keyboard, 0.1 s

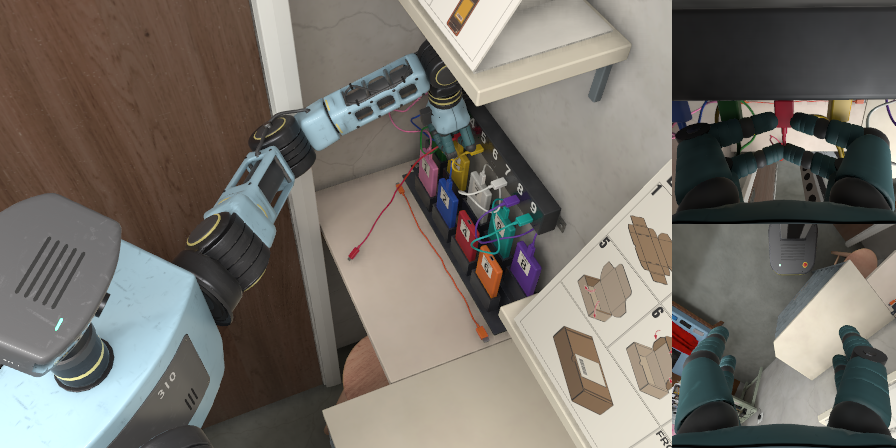R -131 675 121, 0 100 0, 49 0 87, 112, tips 19 -66 131, 19 66 131, -19 66 131, -19 -66 131. L 162 955 895, 15 99 6, 33 1 -94, 9, tips 19 13 107, 19 -13 107, -19 -6 109, -19 5 108. Base. Camera 1240, -5 80 60, 100 6 0

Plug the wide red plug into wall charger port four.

R> a1 L> d1 w1 l1 x9
